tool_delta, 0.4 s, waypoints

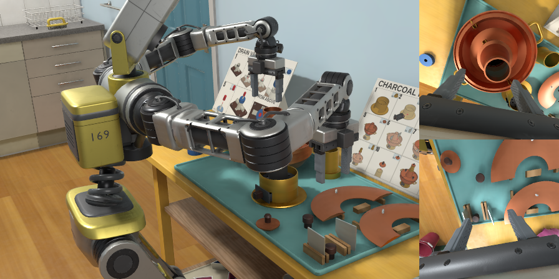R 255 535 1154, 0 100 0, 84 0 54, 69. L 149 479 1633, -1 100 0, 68 0 -73, 87. Base. Camera 712, -2 35 94, 100 6 0

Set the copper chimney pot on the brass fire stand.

R466494499500500489500 L506518517499501500500 B500500500
